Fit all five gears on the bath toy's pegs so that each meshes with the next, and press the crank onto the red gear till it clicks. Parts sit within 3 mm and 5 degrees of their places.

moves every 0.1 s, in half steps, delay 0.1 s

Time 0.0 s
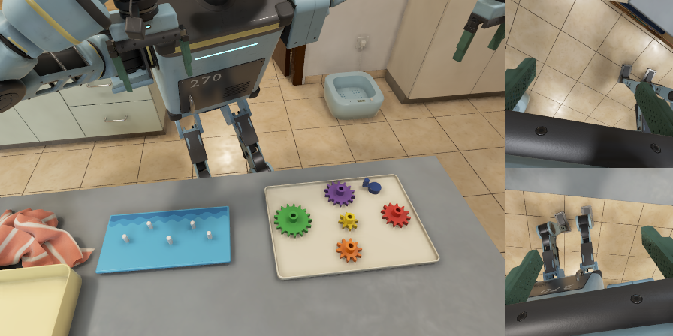C549 R450588382499600499409499459110e387568357 L636604431501600499409500459110e602563499

hold
B501502503
B504508512
B508516523
B512523534
B515529541
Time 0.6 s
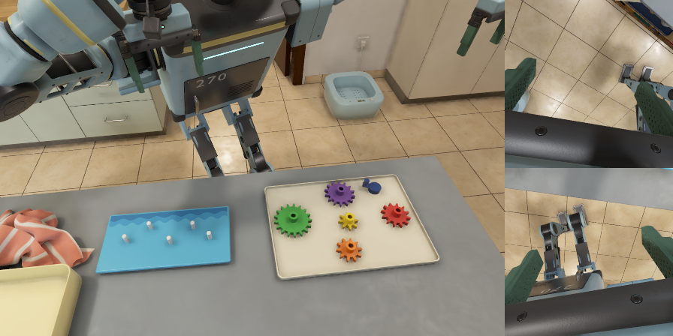C549 R459588382500600499411500454110e395568354 L642603439501600500411501455110e605563503

B516532546
B516533548
B515532547
B514529542
B512524534
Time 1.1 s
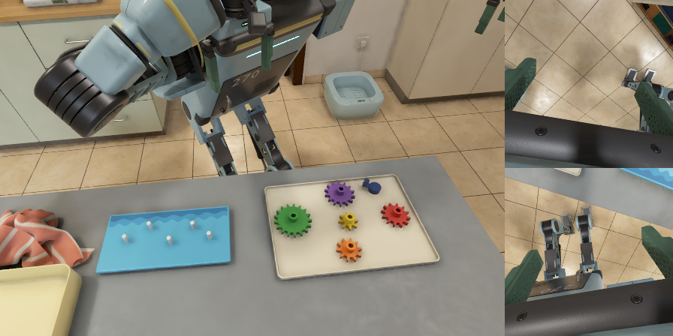C549 R498588383499600499421499439110e442568344 L667604473501600499421500439110e618564532

B509517525
B505509514
hold
hold
hold
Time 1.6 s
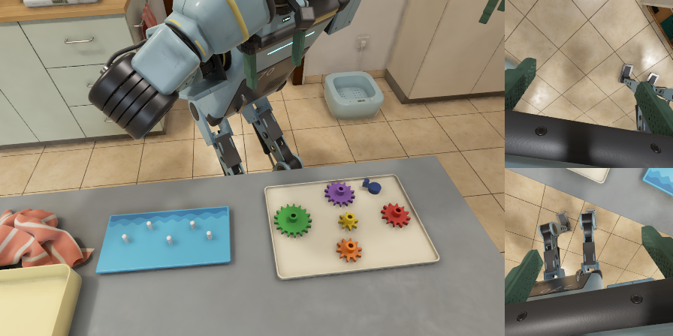C549 R508588385499600499424499435110e454568343 L672604483501600499424500435110e621564539

hold
hold
hold
hold
R511510493500500500497e497494503
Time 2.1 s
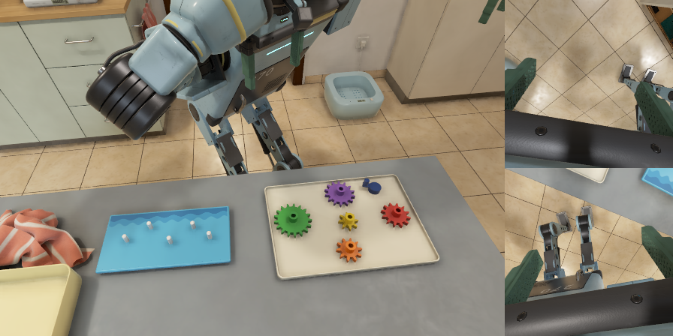C549 R507588385500600499424499435110e454568343 L672604483501600500424500435110e621563539

R527522489500498500490e497492503
R548536479500496500500e506496500
R564550470500494500493e521508495
R572558465e529508496
R577562464501496498492e536512496
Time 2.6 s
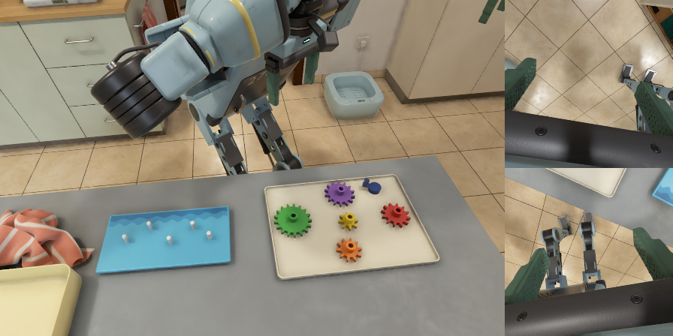C549 R518597380499600500426499433093e456567343 L672604483501600500424500435110e621563539

R577562464499494497500e543520494
R578562462499492497493e551526495
R579562463e553530496
R579562463501494498492e554530498
R579562465498494499500
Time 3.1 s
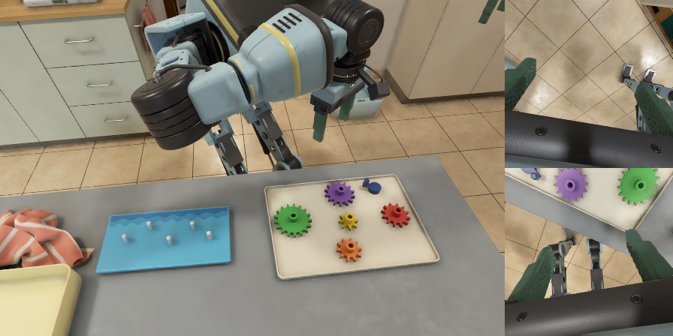C549 R539614370499600500430500429072e468573342 L672604483501600500424500435110e621564539

R579562465498494499493
R579564465499494497500
R579564463499494497492
R579562463501494498500
R579562465501494498493
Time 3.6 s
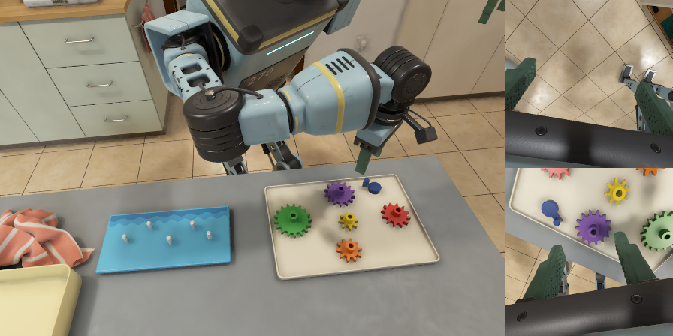C549 R560631360500600500434500425055e484582343 L672604483501600500424500435110e621563539

R579562465499494497500
R577562464498494499494
R569562468498496499500
R556560474499496497500
R538550484
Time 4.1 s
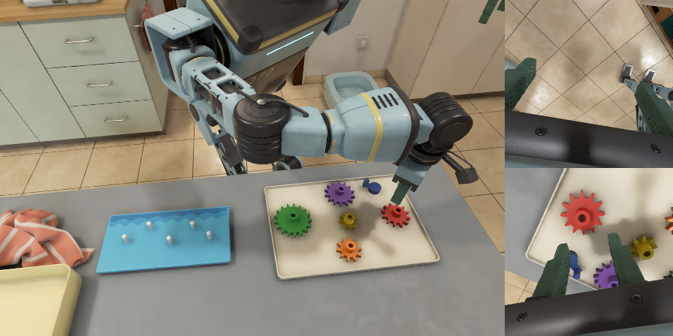C549 R580649351500600500438500422042e504593352 L672604483501600500424500435110e621563539

R517538493
R507520498
hold
hold
hold
R496514505
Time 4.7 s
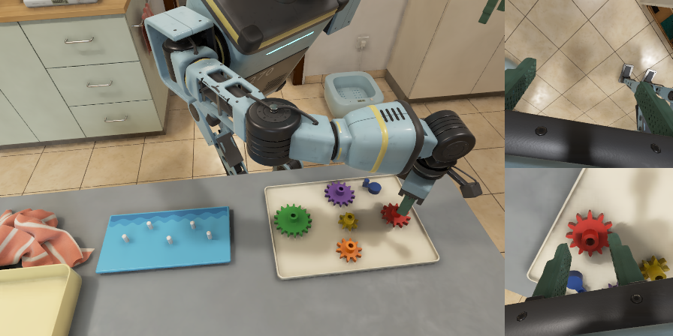C549 R583654350500600500438500421042e506596353 L672604483501600500424500435110e621563539

R491530507
R491540507
R494540504
R499534502
R500524500
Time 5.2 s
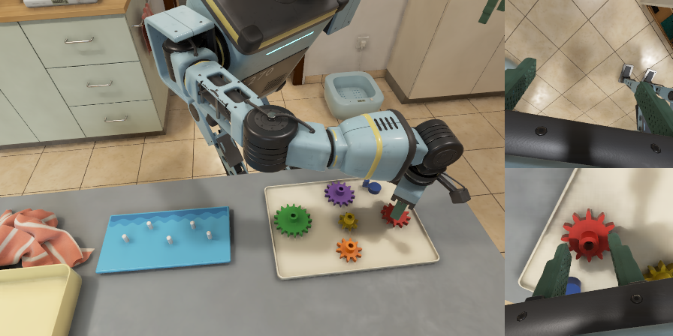C549 R581661352500600500438500421042e504599352 L672604483501600500424500435110e621563539

R500512500
hold
hold
R500500500500500500460
R500500500500500500460
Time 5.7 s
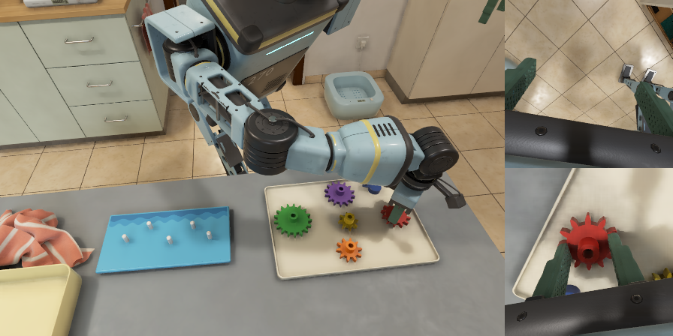C549 R581665351500600500438500421042e504601352 L672604483501600500424500435110e621563539

R500500500500500500464
hold
hold
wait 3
R500474500
R497446501e495464496
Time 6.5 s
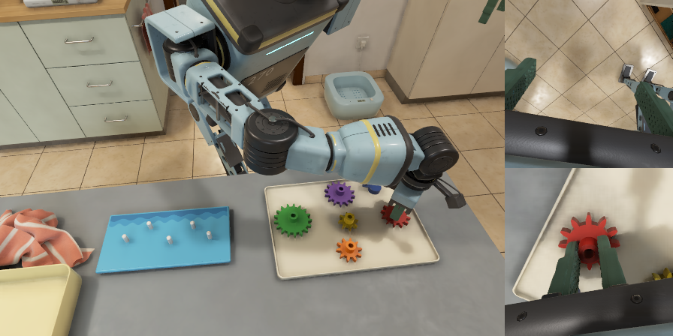C549 R581664352500600500438500421020e504601352 L672604483501600500424500435110e621563539

R483422500500502500500
R463420497500504500500
R433444491502510501500
R405478487502516501500
R392498486502518501500
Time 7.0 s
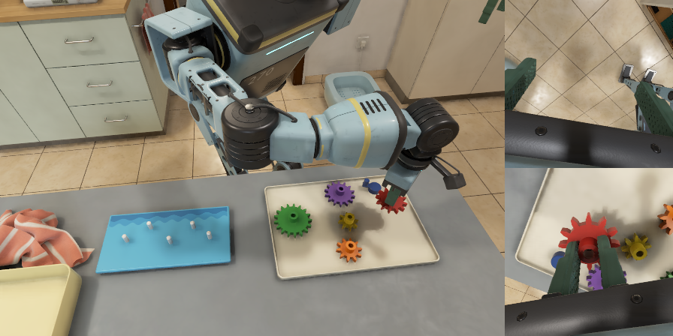C549 R571647350501600500434500425020e496591347 L672604483501600500424500435110e621563539

R390502486502518501500
R390502486501518503500
R390502486501516503500
R390502486502516501500e393496489
R390504486502518501500
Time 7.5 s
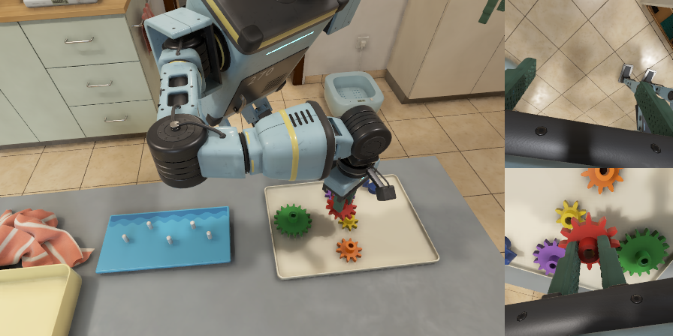C549 R541647346501600499423500436020e467591338 L672604483501600500424500435110e621563539

R390502486502518501500
R390504486501518503500
R391502484501518503500
R393502485500516500500
R392502486500516500500
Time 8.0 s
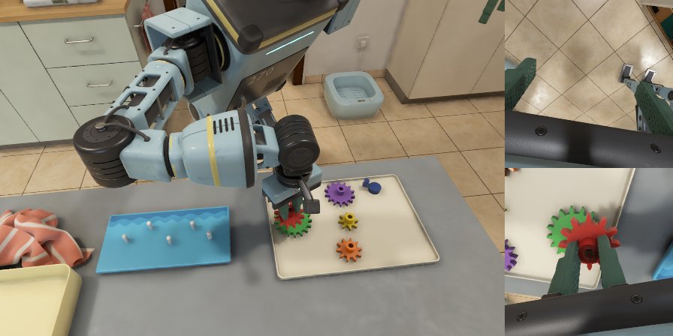C549 R512648342500600500413500450020e438592340 L672604483501600500424500435110e621563539

R392502486502518501500
R393502485502518501500
R393502485500516500500
R397502486500518500500
R407506487500518500500
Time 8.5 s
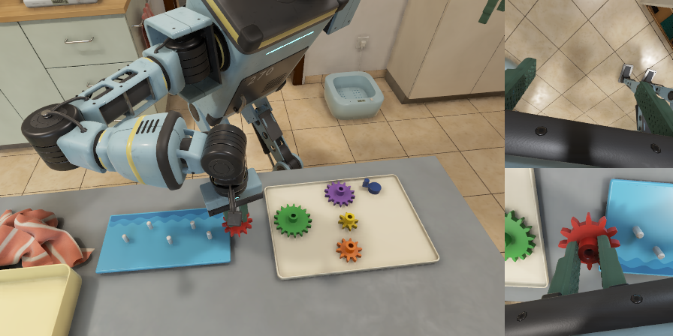C549 R480648338501600500406501466020e405596356 L672604483501600500424500435110e621563539

R433512491499512502500
R460514494
R482510496
hold
hold
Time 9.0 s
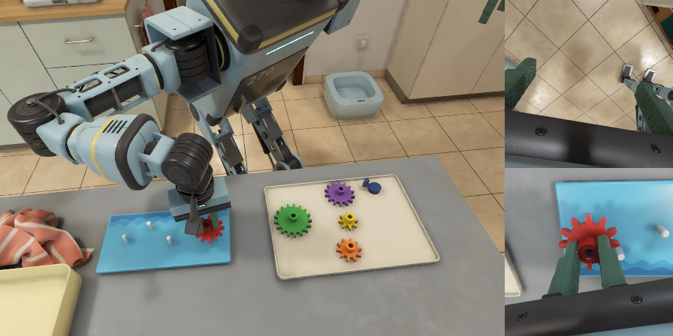C549 R470651336500600500404500471020e397596363 L672604483501600500424500435110e621563539

hold
R496510505
R492520510
R495524509
R499522504
R500522500
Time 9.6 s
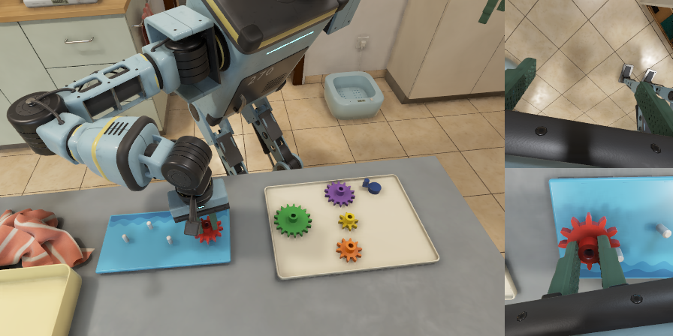C549 R469654337500600500404500471020e396597364 L672604483501600500424500435110e621563539

R500524500
R500526500
R500522500
R500512500
hold
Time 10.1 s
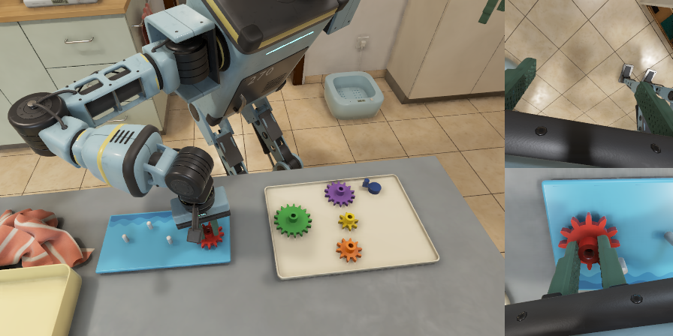C549 R468660337500600500404500471020e396597364 L672604483501600500424500435110e621563539

hold
hold
R500500500500500500515
hold
hold
hold
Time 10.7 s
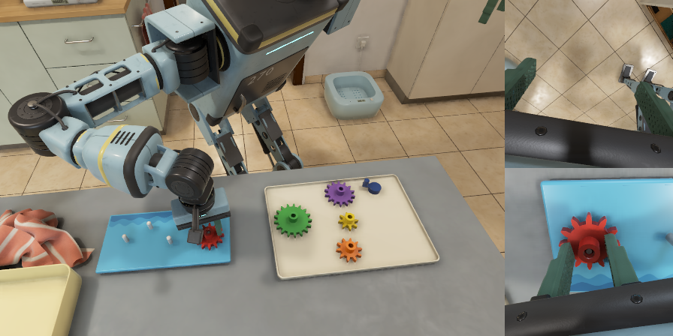C549 R469661337500600500404500471035e396597364 L672604483501600500424500435110e621563539

R502486501
R502460501
R525450503500496500500
R563458508500490500500
R594476511502484501503
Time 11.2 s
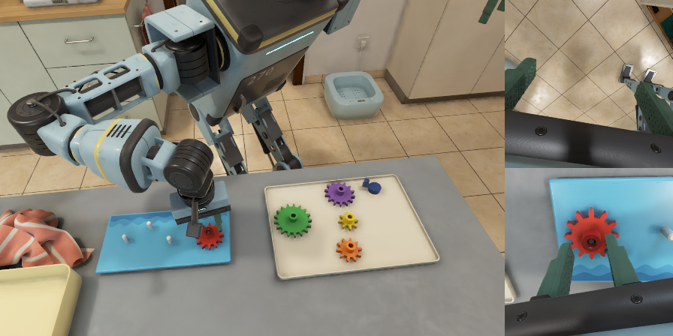C549 R470654338500600499405500470035e397597363 L672604483501600500424500435110e621563539

R604490512502482501500e587488431 Le500502500
R606500513500484500500e595484437
R609498512498484499500
R610502514500482500500
R608500514500482500500
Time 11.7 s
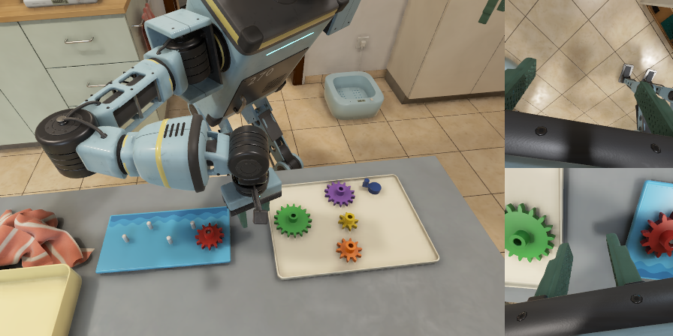C549 R498651341500600500410500456038e421594346 L672604483501600500424500435110e621564539

R608500514500482500500
R609500512501482498500e606490477
R609502512499482497503
R609500512498484499500
R604502512498484499500
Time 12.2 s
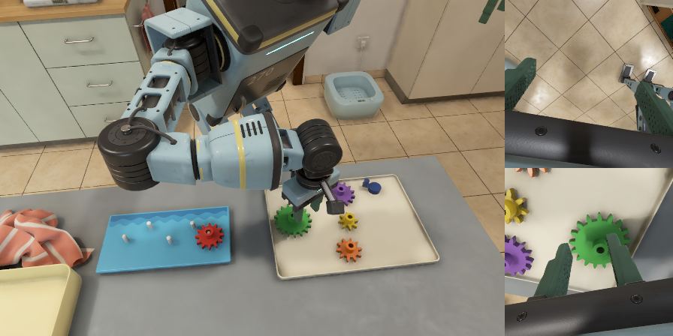C549 R527651344500600500419500442042e451592338 L672604483501600500424500435110e621563539

R600504511499482497500
R580510508501484498500
R551516506500492500500
R525516503
R508508501
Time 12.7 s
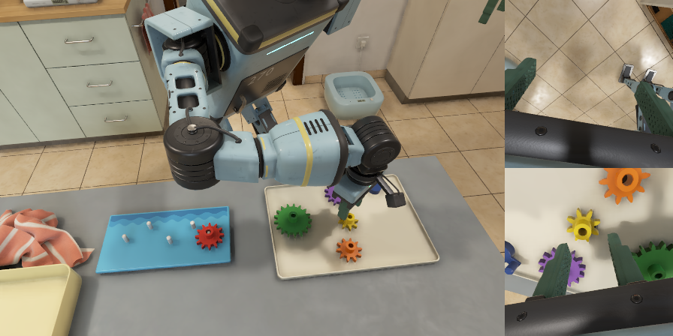C549 R550654347500600501427500431041e474594339 L672604483501600500424500435110e621563539

hold
R500500500
hold
R500512500
R500534500
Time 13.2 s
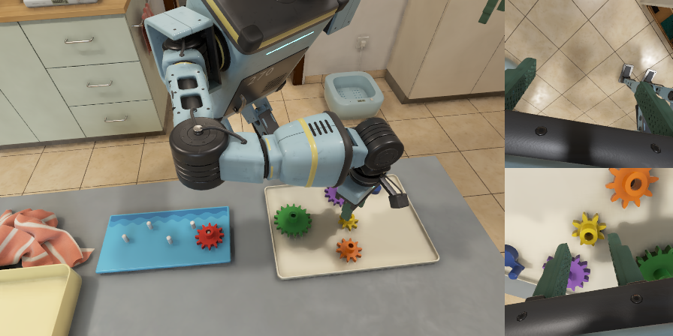C549 R552655347500600500427500432041e475595339 L672604483501600500424500435110e621563539

R501546498
R503542499
R502528501
R500512500
hold
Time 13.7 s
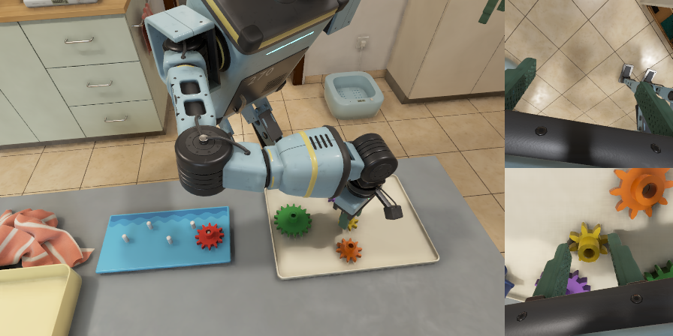C549 R552664347500600500427500431041e476599340 L672604483501600500424500435110e621563539

hold
R500500500500500500460
R500502500500500500460
R500502500500500500462
hold
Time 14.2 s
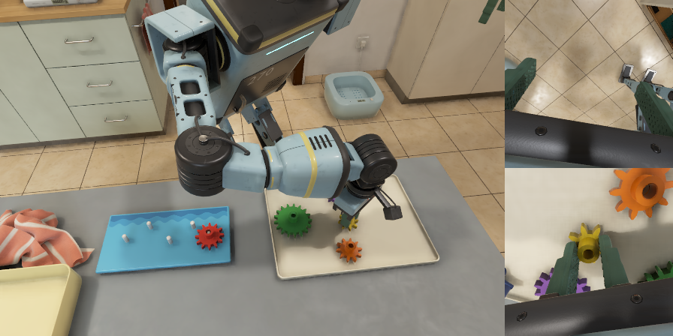C549 R552664347500600500427500431020e476599340 L672604483501600500424500435110e621563539

hold
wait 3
R499476502
R497450501e496468499
R487426500
R470420500500504500500
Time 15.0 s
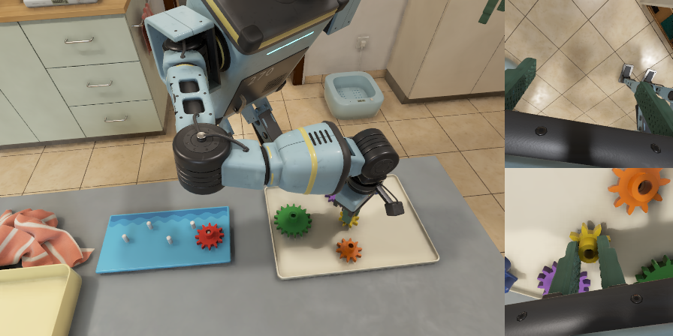C549 R552659347500600500427500431020e475596339 L672604483501600500424500435110e621563539

R441444498500508500500
R411476498500512500500
R397496497502514501500
R397500497502514501500
R396502499502514501500
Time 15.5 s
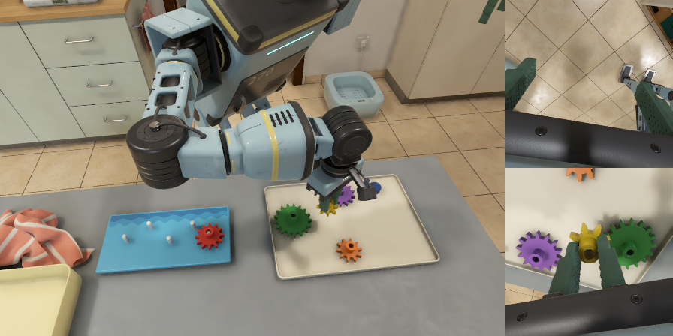C549 R534647347501600499422500438020e457591338 L672604483501600500424500435110e621564539

R396502499502514501500e398498516
R397504497500514500500
R397502497500512500500
R397502497501512503500
R399502497501514503500
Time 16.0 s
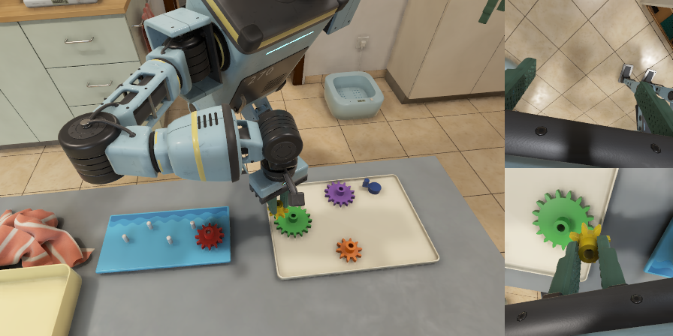C549 R506648346501600500415501448020e428592343 L672604483501600500424500435110e621563539

R399502497500514500500
R397502497500514500500
R397502497500514500500
R400502496500514500500
R406504496502514501500
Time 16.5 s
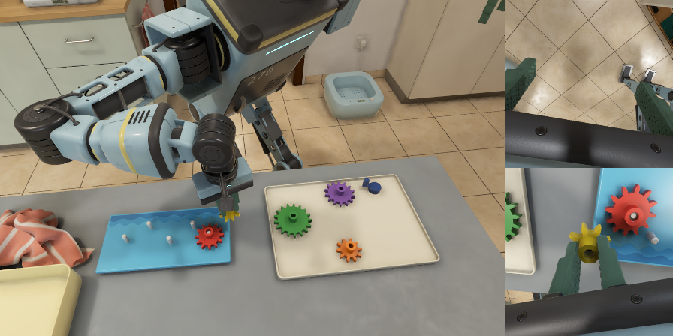C549 R478648345501600500409501460020e402596359 L672604483501600500424500435110e621563539

R414506497502512501500e439514569
R439512497499508502500e458512553
R464514500e476508532
R485510499e489502513
R496504499e497500503
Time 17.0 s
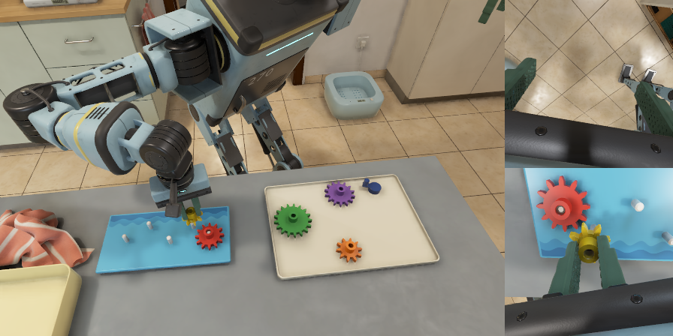C549 R459650344500600500405500468020e388598375 L672604483501600500424500435110e621564539

Re498500499
R500500500
R500502500
R498510499
R498520499
R498524499
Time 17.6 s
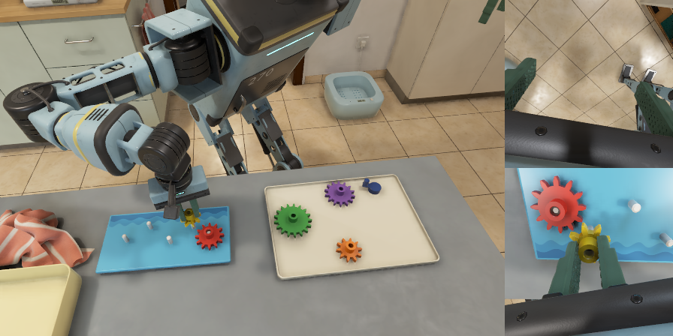C549 R458652344500600500405500468020e387598375 L672604483501600500424500435110e621564539

R500524500
R500524500
R500524500
R500524500
R500522500
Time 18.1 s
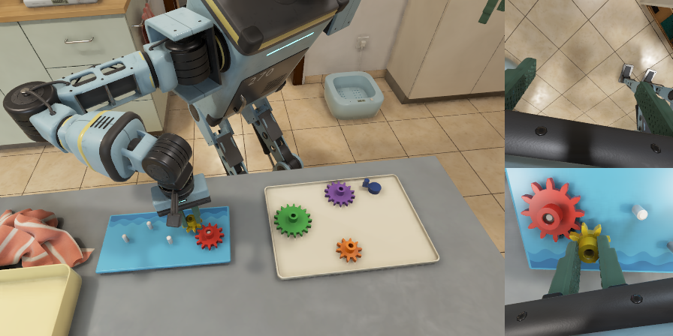C549 R458658344500600500405500468020e387598375 L672604483501600500424500435110e621564539

R500512500
hold
hold
R500502500501500498516
hold
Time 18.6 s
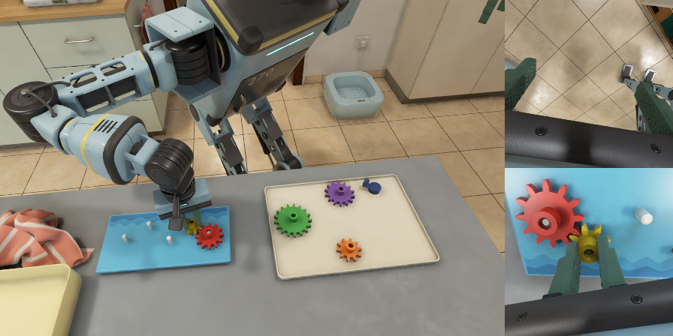C549 R458661344500600500405500468021e388598375 L672604483501600500424500435110e621564539

hold
hold
R500486500
R502460501
R525448503500498500500
